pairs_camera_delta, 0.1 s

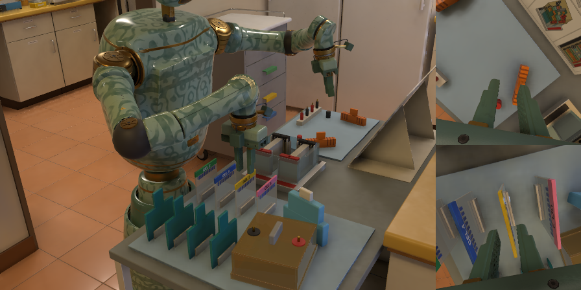R 72 58 1235, 5 90 43, 82 21 -53, 22. L 372 -179 1572, 22 88 43, 2 43 -90, 24. Base. Camera 725, -5 -90 -43

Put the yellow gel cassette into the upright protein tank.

R: position x=+1 y=+19 z=+8 rotation rx=-0.1 ry=-0.2 rz=+0.4 | L: position x=+0 y=+0 z=+0 rotation rx=+0.0 ry=-0.1 rz=+0.0 | base forward=+0 left=+0 turn_left=+0.0
